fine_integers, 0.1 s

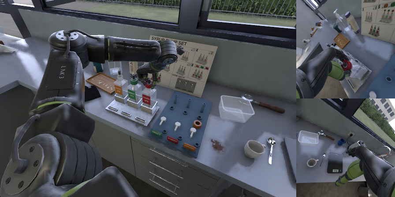R 584 -108 372, 0 0 -100, 100 0 0, 96, tips 15 -12 123, 21 106 124, 4 106 125, -13 107 122, -28 104 102. L 461 482 176, 0 0 -100, -1 -100 0, 29, tips 15 -25 124, 24 -69 125, 6 -69 125, -10 -41 58, -21 -41 52. Base. Head 48 41. Camera 80 64 578, 50 56 -66, 74 -67 0
58410,-10798,37198,-22197,-22208,41,9600,1495,-1203,12307,2111,10564,12424,395,10633,12532,-1254,10668,12163,-2815,10436,10223,46115,48191,17586,-31369,183,48,2875,1540,-2545,12422,2378,-6929,12520,628,-6910,12497,-967,-4066,5770,-2148,-4077,5245,0,0,0,8398,7123

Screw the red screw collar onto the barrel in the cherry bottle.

58437,-10775,37185,-22202,-22209,34,9600,1492,-1200,12307,2112,10562,12425,393,10631,12533,-1256,10666,12164,-2816,10434,10224,46063,48295,17442,-30432,7635,36,1339,1840,-5845,11122,2178,-5229,12020,528,-5210,11797,-973,-4092,5707,-2148,-4177,5045,1,6,-1,8389,7124
